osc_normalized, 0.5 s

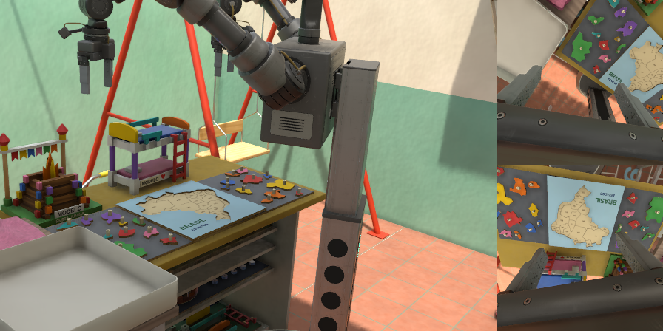R 318 -44 511, 0 0 -100, 6 100 0, 99. L 543 352 498, 0 0 -100, -1 -100 0, 104. Base. Camera -234 1707 798, 24 -92 -31, -96 -27 7

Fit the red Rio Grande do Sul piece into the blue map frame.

[0.163, -0.385, -0.566, 0.000, 0.000, -0.574, 0.59, -0.019, -0.174, -0.548, 0.005, 0.002, -0.077, 0.49, 0.000, 0.000, 0.000]
